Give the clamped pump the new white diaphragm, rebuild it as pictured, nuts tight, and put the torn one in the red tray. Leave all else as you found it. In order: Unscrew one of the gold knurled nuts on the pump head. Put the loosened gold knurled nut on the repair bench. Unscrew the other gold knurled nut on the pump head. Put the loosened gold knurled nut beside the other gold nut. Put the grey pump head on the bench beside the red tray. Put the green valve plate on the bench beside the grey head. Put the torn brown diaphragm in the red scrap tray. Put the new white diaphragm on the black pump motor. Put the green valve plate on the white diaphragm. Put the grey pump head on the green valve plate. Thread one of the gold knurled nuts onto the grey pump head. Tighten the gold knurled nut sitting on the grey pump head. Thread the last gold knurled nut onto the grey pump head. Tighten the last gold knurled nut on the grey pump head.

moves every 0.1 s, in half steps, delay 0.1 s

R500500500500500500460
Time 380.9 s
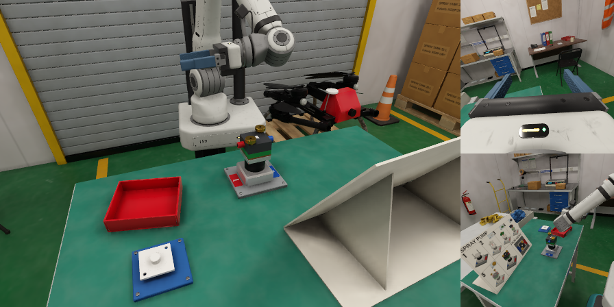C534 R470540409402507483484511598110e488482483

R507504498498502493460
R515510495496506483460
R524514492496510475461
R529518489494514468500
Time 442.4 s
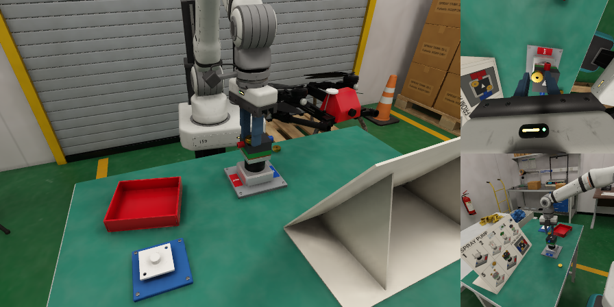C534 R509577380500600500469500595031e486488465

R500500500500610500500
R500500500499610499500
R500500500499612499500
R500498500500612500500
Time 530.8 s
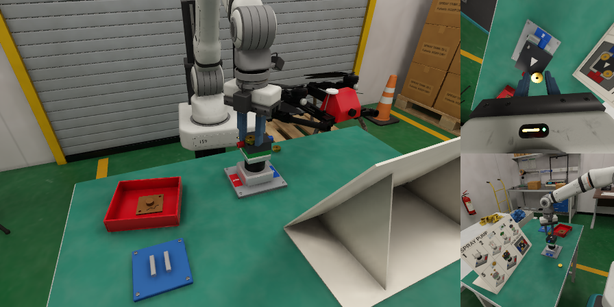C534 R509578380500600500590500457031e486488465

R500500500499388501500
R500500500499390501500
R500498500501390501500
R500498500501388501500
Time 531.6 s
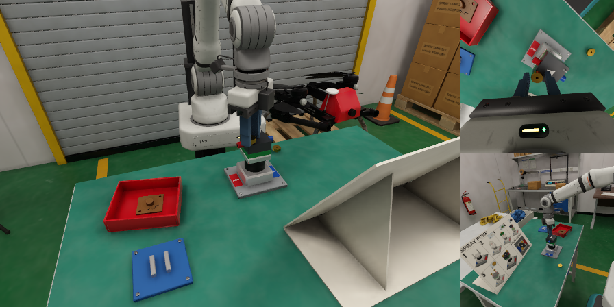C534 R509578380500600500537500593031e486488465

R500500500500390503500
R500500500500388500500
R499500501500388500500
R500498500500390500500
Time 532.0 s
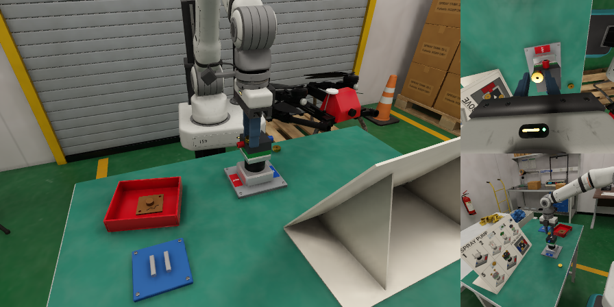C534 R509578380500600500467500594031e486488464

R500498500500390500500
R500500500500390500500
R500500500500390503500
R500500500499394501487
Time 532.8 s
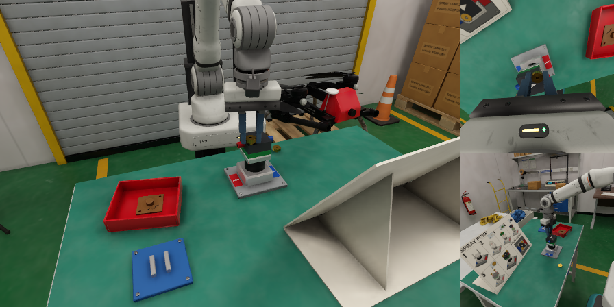C534 R509578380500600500400500495023e486488465

R500500500500500500494
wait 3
R500500500500546500500
R500500500500594500500
R500500500500612500500
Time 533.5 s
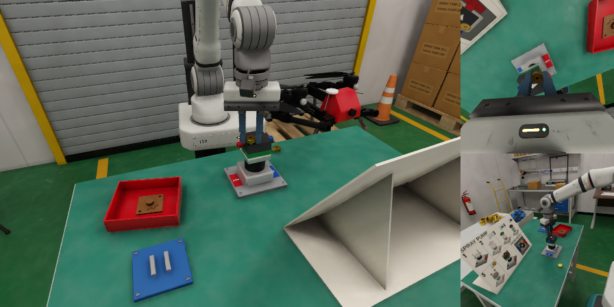C534 R509578380500600500402500518022e486488465

R500500500499612499500
R500500500499614499500
R500500500499614499500
R500500500500614497500
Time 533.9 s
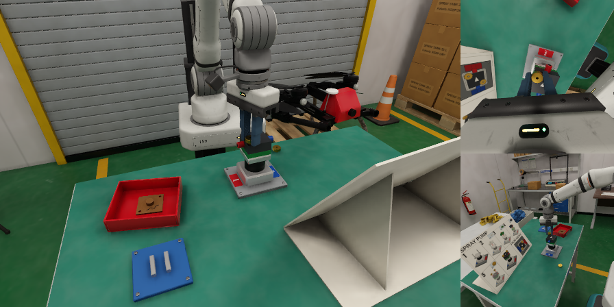C534 R509578380499600500456500590022e486488464

R500500500500614497500
R500500500499614499500
R500500500499614499500
R500500500499614499500
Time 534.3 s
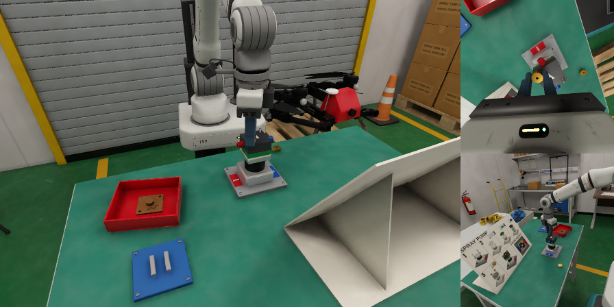C534 R509578380500600500527500596022e486488464

R500500500499614499500
R500500500499614499500
R500500500499614499500
R500500500499614499500
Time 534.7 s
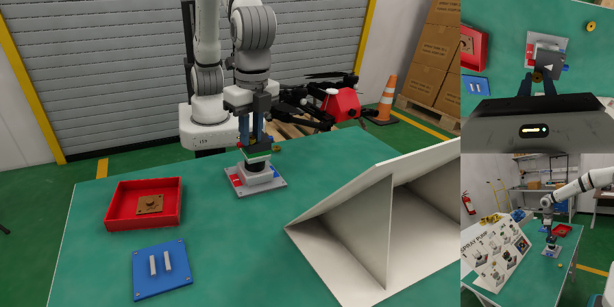C534 R509578380500600500594500535022e486488464

R500498500499612499500
R500498500499612499500
R500498500499614499500
R500498500500614497500
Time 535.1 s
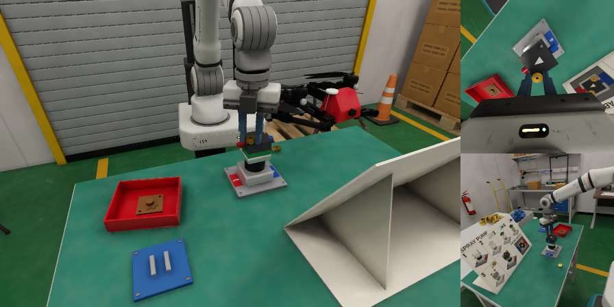C534 R509578380499600500593501464022e486488465

R500498500500614497500
R500498500499614499500
R500498500499614499500
R500498500499614499500
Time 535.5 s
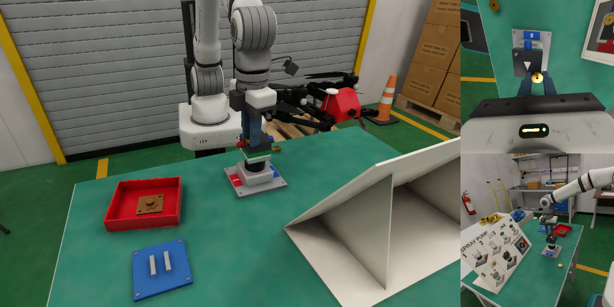C534 R509578380500600501535501406022e486488464

R500498500499614499500
R500498500499614499500
R500498500499614499500
R500498500499614499500
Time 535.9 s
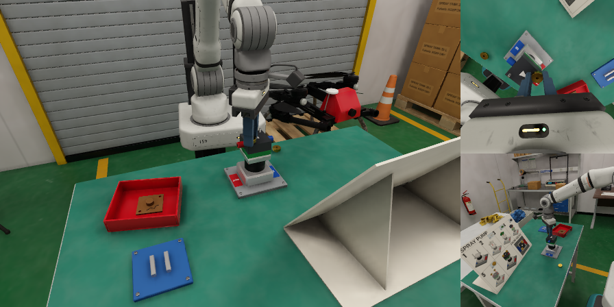C534 R509578380500600501445501416022e486488464

R500498500497604500510
R500498500497560500509
R500498500499504499500
R500500500500448500500
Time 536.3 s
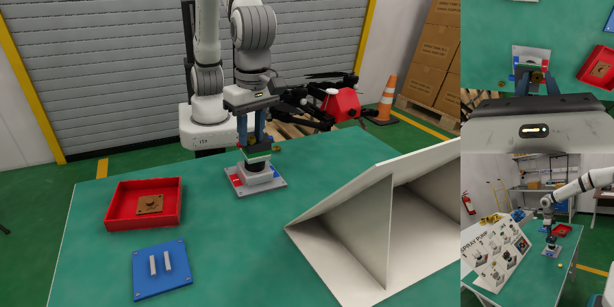C534 R509578380500600500413500450031e486488465

R500500500501410501500
R501500501501392501500
R500500500500388500500
R500500500500388500500
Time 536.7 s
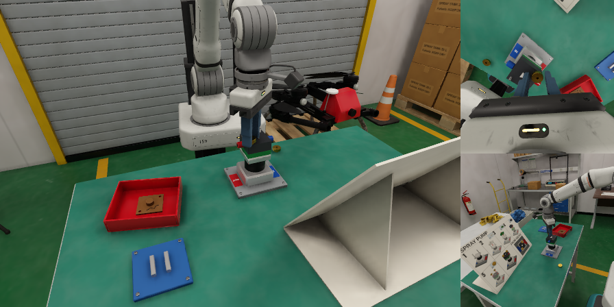C534 R509578380500600500471500404031e486488464

R500500500500390500500
R500500500500390500500
R499500501499390501500
R499500501499390501500
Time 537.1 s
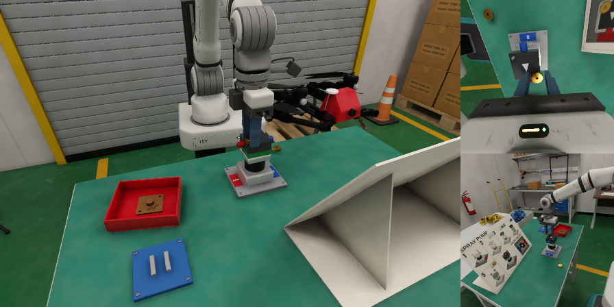C534 R509578380500600500550500413031e486488465

R500500500501388501500
R500500500501388501500
R500500500500390500500
R500498500500390500500
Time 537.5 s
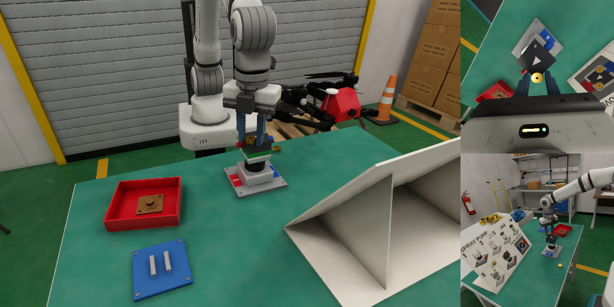C534 R509578380500600500597500477031e486488465

R500500500501390501500
R500500500500388503500
R500500500499388501500
R500498500500390500500
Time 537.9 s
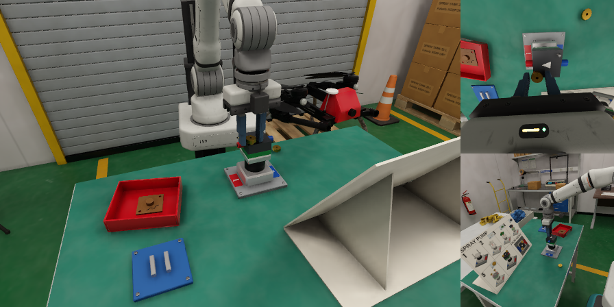C534 R509578380500600500583500555031e486488465

R500500500501390501500
R500500500501390501500
R500500500500388500500
R500500500500388500500
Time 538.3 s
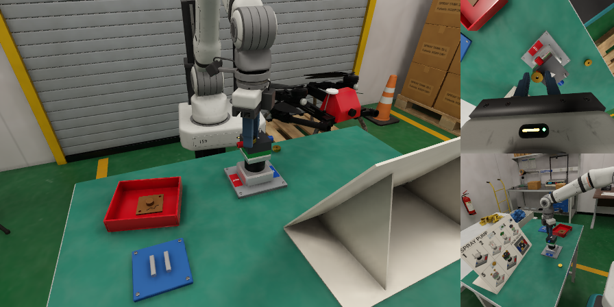C534 R509578380500600500517500599031e486488464

R500500500499390501500
R500500500499390501500
R499498501500390500500
R499498501501390501500
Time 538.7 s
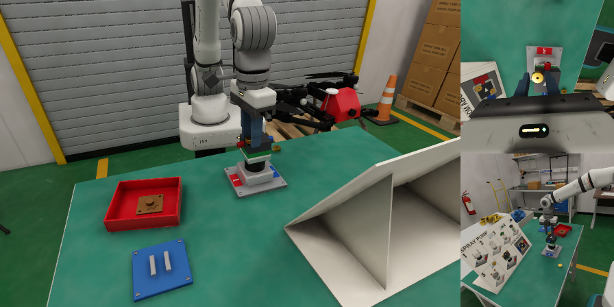C534 R509578380500600500440500580031e486488464

R500500500500388500500
R500500500500388500500
R500500500500396500487
R500500500499428501500
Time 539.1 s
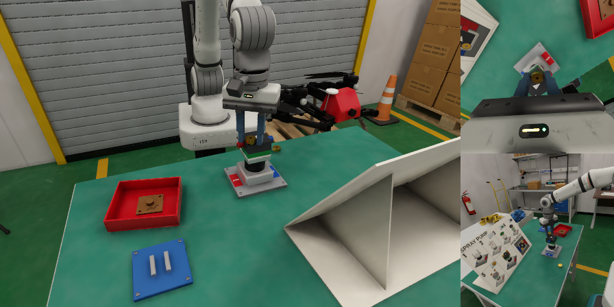C534 R509578380500600500402500522031e486488464

R500500500499462501500
R500500500500486500500
hold
R500498500500500500500
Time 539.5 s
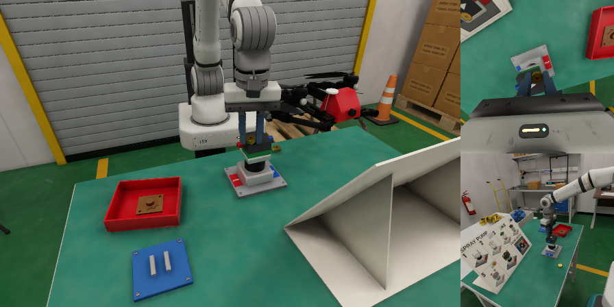C534 R509578380500600500400500496023e486488464

R500498500500500500492
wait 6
R500496500500546500500
R500496500500592500500
R500496500499612499500
R500496500499614499500
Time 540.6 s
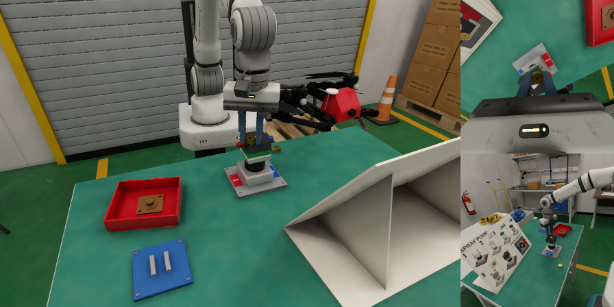C534 R509578380499600500407499538023e486488464

R500496500499614499500
R501496501500612497500
R501496501500612497500
R501496501499614499500
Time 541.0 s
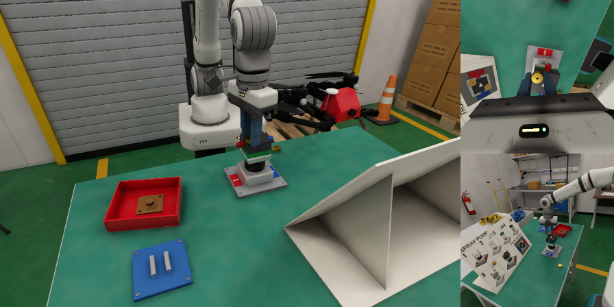C534 R509578380500600500465500594023e486488464

R500496500499614499500
R500496500499614499500
R500496500499614499500
R500496500499614499500
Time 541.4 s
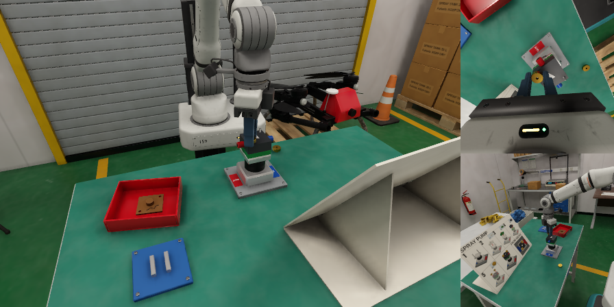C534 R509578380500600500547500589023e486488465

R501496499499614499500
R501496499499614499500
R500496500499614499500
R500498500500614500504
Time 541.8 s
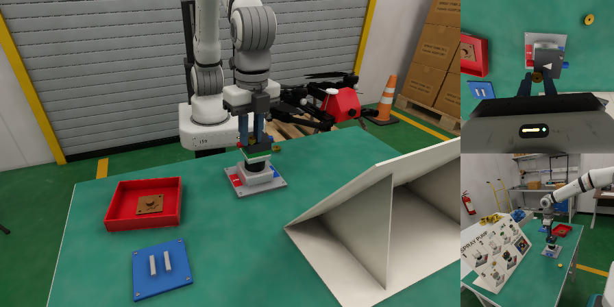C534 R509578380500600500594500535023e486488464

R500498503501612499500
R501498501500612497500
R501498501499614499500
R501498501499614499500
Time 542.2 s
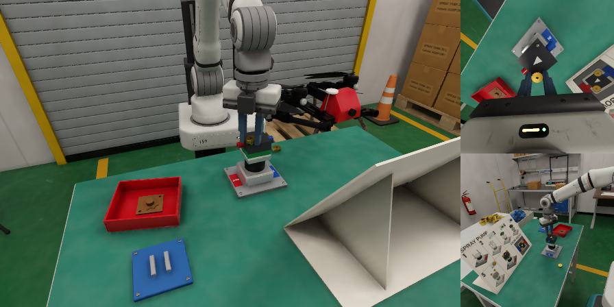C534 R509578380499600500589500454022e486488464

R501498501500614497500
R501498501500614497500
R501498501499614499500
R503498500499614499500
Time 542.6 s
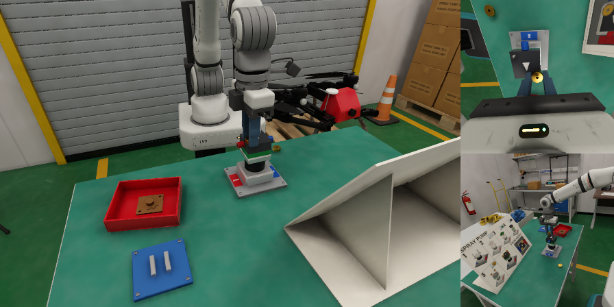C534 R509578380499600500525500403022e486488464

R503498500499614499500
R503498500499614499500
R503496500497614497500
R501496499497604497510
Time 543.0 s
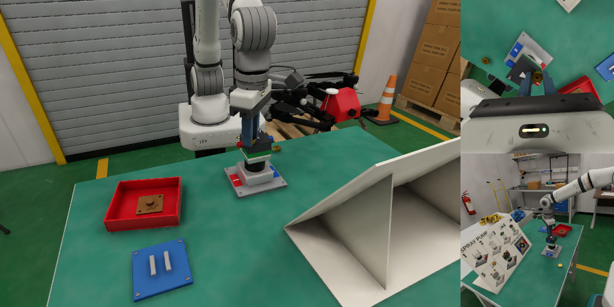C534 R509578380499600501445500416022e487488464

R501496499499558499509
R500498500500504500500
R500502500500448500500
R500502500499408501500
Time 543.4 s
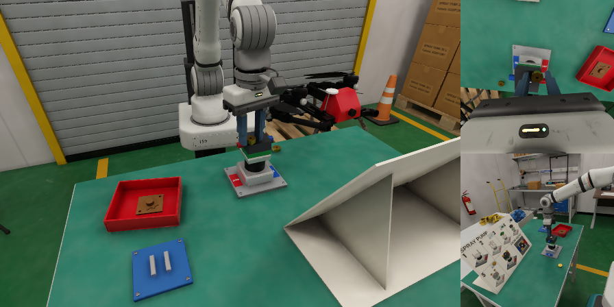C534 R509578380500600500418500443031e486488464

R500500500499390501500
R501498501500388500500
R500500500501388501500
R499500501501386501500
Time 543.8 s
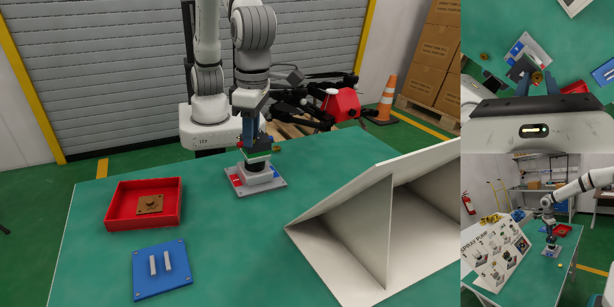C534 R510578380500600500472500404031e486488465

R500500500500386500500
R500498500500388500500
R500500500500388500500
R500500500501386501500
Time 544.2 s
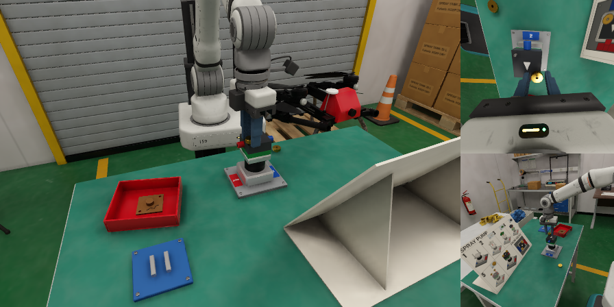C534 R509578380500600500561500421031e486488465

R499500501500386503500
R500500500499388501500
R500500500500388500500
R500498500501386501500
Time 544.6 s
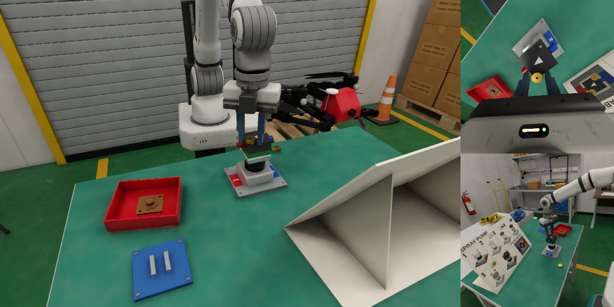C534 R509578380500600500598500481031e486488465

R500500500501386501500
R500500500500388500500
R500500500500388500500
R500498500499386501500
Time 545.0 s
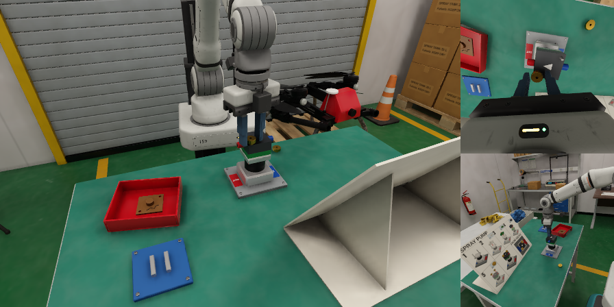C534 R509578380500600500580500560031e486488464

R500500500499386501500
R499500501501388501500
R499500501501388501500
R500500500499394501483
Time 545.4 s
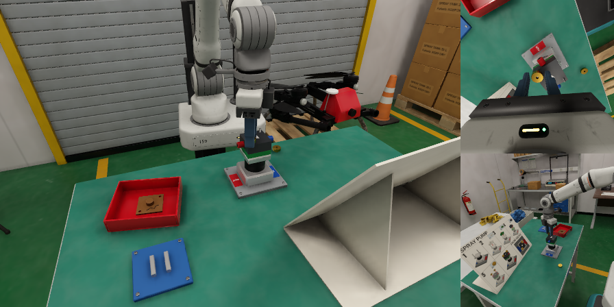C534 R509578380500600500499500600031e486488464

R500500500499426501500
R500498500500460500500
hold
hold
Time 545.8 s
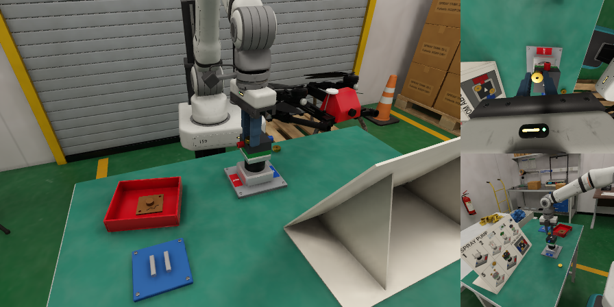C534 R509578380500600500455500589024e486488465

R500500500500500500500
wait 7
R500502500500544500500
R500502500500588500500
R500500500500606500500
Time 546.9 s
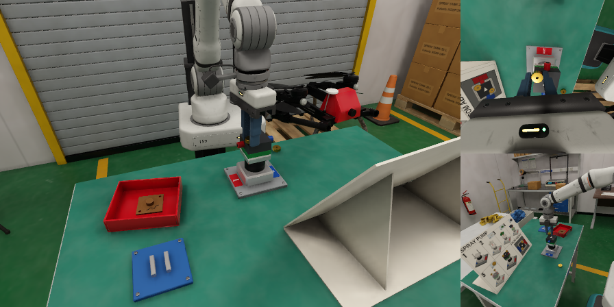C534 R509578380500600500464500593023e486488464

R500500500499606499500
R500500500499606499500
R500500500499606499500
R500500500500608500500
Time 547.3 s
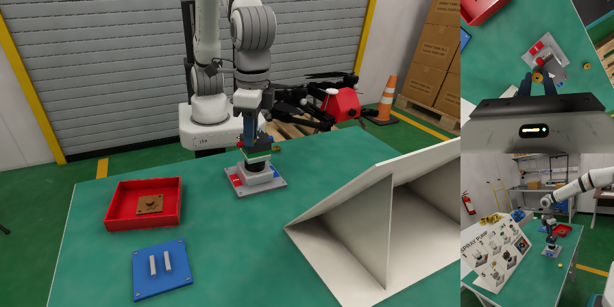C534 R509578380500600500549500587023e486488465

R500500500500608500500
R500500500499606499500
R500500500499606499500
R500500500500606497500
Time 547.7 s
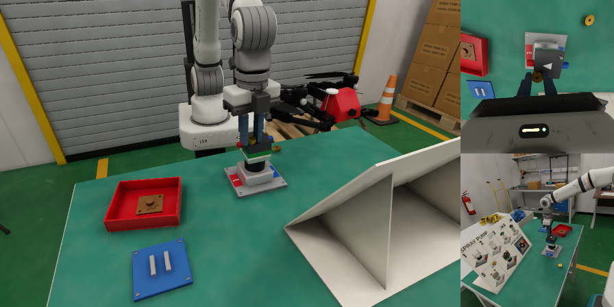C534 R509578380499600500596501527023e486488465

R500500500500608497500
R500500500500608497500
R500500500499606499500
R500500500499606499500
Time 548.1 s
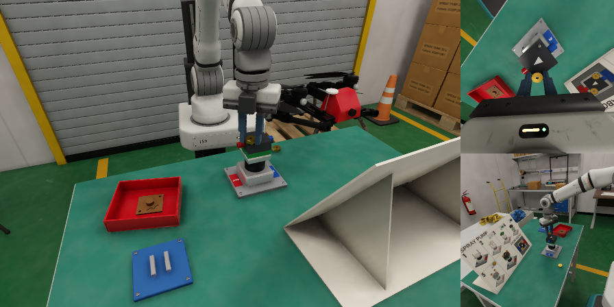C534 R509578380500600500587500451023e486488464

R500500500499608499500
R500500500499608499500
R500500500499604499500
R500500500500492500500
